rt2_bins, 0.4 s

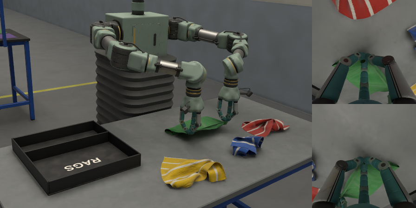R 583 -103 59, 0 0 -100, -100 -1 0, 1, tips 0 -9 147, 6 4 147, -7 4 148. L 568 122 59, 0 -1 -100, 100 1 0, 0, tips 0 8 144, 6 1 146, -9 -4 147. Base. Camera 1580 -1029 655, -75 56 -34, 59 81 4

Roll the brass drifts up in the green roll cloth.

0 128 128 127 128 128 128 194 128 128 128 128 128 128 128 128 128 129 128 127 128 128 128 202 128 128 128 128 128 128 128 128 128 128 128 128
